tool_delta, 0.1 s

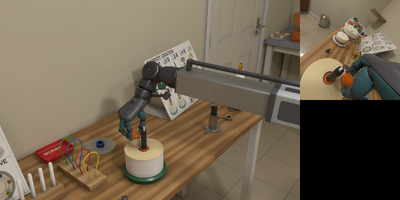R -69 614 983, 1 100 2, -79 2 -62, 31, tips 14 19 122, 24 64 123, 6 65 123, -8 29 64, -17 31 56. Base. Camera 1635, -1 44 90, 100 2 0

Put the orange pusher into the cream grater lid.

R500500499500500501501t500499500i500501500m500501500r499500500l500500501 B500500500
